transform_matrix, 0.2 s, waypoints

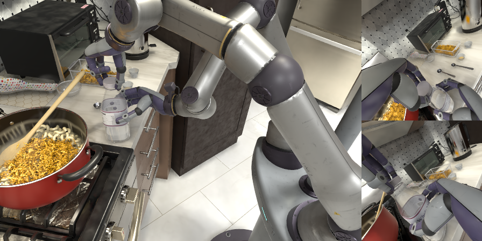R 593 -101 94, 87 34 -35, 37 -93 1, 62, tips 17 8 137, 26 88 138, 6 86 137, -15 84 134. L 600 -92 198, 0 -3 -100, -85 53 -1, 33, tips 15 -26 137, 25 -77 137, 5 -74 138, -11 -28 71. Camera 432 522 579, -3 -77 -64, -100 0 6
right matrix: 0.323 0.368 0.872 0.593 0.136 -0.930 0.342 -0.101 0.937 0.008 -0.350 0.094; gripper: 0.062; thumb: 0.017 0.008 0.137; index: 0.026 0.088 0.138; middle: 0.006 0.086 0.137; ring: -0.015 0.084 0.134
left matrix: -0.525 -0.851 -0.001 0.600 -0.851 0.525 -0.028 -0.092 0.024 -0.014 -1.000 0.198; gripper: 0.033; thumb: 0.015 -0.026 0.137; index: 0.025 -0.077 0.137; middle: 0.005 -0.074 0.138; ring: -0.011 -0.028 0.071

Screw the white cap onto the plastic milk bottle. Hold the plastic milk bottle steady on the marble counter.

right matrix: 0.323 0.373 0.870 0.592 0.136 -0.928 0.347 -0.101 0.937 0.006 -0.350 0.094; gripper: 0.047; thumb: 0.016 0.022 0.136; index: 0.027 0.081 0.137; middle: 0.004 0.081 0.137; ring: -0.016 0.083 0.134
left matrix: -0.530 -0.848 -0.005 0.601 -0.848 0.530 -0.026 -0.092 0.024 -0.010 -1.000 0.194; gripper: 0.017; thumb: 0.014 -0.048 0.131; index: 0.025 -0.063 0.134; middle: 0.007 -0.066 0.135
